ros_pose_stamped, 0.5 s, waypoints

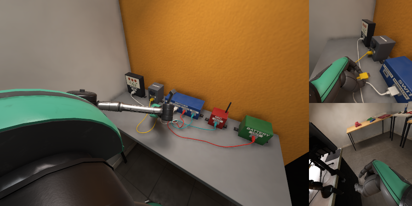R 611 -402 240, 77 -13 -63, -28 -95 -15, 10, tips 15 29 124, 15 65 125, 7 44 74, -10 40 66, -21 39 60. L 472 390 63, 60 11 -79, 22 -98 3, 6, tips 16 -34 124, 15 -65 125, 6 -45 63, -10 -43 56, -22 -42 51. Base. Head 43 38. Camera 85 60 552, 55 54 -64, 69 -73 -3
right_pose: {position: {x: 0.6107, y: -0.4016, z: 0.2397}, orientation: {x: -0.887, y: 0.162, z: -0.432, w: 0.004}}
right_gripper: {position: 0.0099}
right_thumb: {thumb_x: 0.0154, thumb_y: 0.0293, thumb_z: 0.1240}
right_index: {index_x: 0.0155, index_y: 0.0645, index_z: 0.1254}
right_middle: {middle_x: 0.0067, middle_y: 0.0437, middle_z: 0.0740}
right_ring: {ring_x: -0.0098, ring_y: 0.0403, ring_z: 0.0659}
right_little: {little_x: -0.0215, little_y: 0.0390, little_z: 0.0596}
left_pose: {position: {x: 0.4722, y: 0.3898, z: 0.0634}, orientation: {x: -0.941, y: -0.108, z: -0.321, w: 0.019}}
left_gripper: {position: 0.0058}
left_thumb: {thumb_x: 0.0156, thumb_y: -0.0342, thumb_z: 0.1239}
left_index: {index_x: 0.0151, index_y: -0.0652, index_z: 0.1253}
left_middle: {middle_x: 0.0064, middle_y: -0.0449, middle_z: 0.0629}
left_ring: {ring_x: -0.0103, ring_y: -0.0431, ring_z: 0.0562}
left_little: {little_x: -0.0220, little_y: -0.0420, little_z: 0.0510}
base: {forward: 0.0000, left: 0.0000, turn_left: 0.000}
head: {pan: 0.756, tilt: 0.655}

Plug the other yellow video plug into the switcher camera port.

right_pose: {position: {x: 0.6108, y: -0.4018, z: 0.2396}, orientation: {x: -0.887, y: 0.162, z: -0.432, w: 0.004}}
right_gripper: {position: 0.0103}
right_thumb: {thumb_x: 0.0155, thumb_y: 0.0294, thumb_z: 0.1241}
right_index: {index_x: 0.0153, index_y: 0.0639, index_z: 0.1254}
right_middle: {middle_x: 0.0066, middle_y: 0.0439, middle_z: 0.0736}
right_ring: {ring_x: -0.0099, ring_y: 0.0404, ring_z: 0.0657}
right_little: {little_x: -0.0214, little_y: 0.0391, little_z: 0.0595}
left_pose: {position: {x: 0.4850, y: 0.3910, z: 0.0624}, orientation: {x: -0.941, y: -0.107, z: -0.320, w: 0.017}}
left_gripper: {position: 0.0000}
left_thumb: {thumb_x: 0.0162, thumb_y: -0.0463, thumb_z: 0.1200}
left_index: {index_x: 0.0172, index_y: -0.0519, index_z: 0.1213}
left_middle: {middle_x: 0.0063, middle_y: -0.0450, middle_z: 0.0629}
left_ring: {ring_x: -0.0104, ring_y: -0.0433, ring_z: 0.0562}
left_little: {little_x: -0.0215, little_y: -0.0415, little_z: 0.0514}
